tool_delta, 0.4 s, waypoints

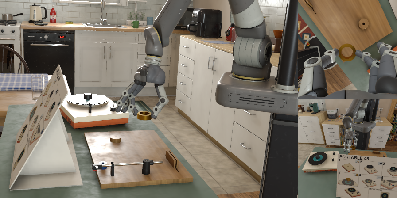R 8 411 1396, -10 96 -26, -93 0 36, 49, tips 0 -38 176, 30 95 176, 0 34 178, -30 95 176. Camera 517, 1 25 97, 100 -6 0

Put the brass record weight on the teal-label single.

R477570446491500533485t500516496i500500500m500476493r500500500
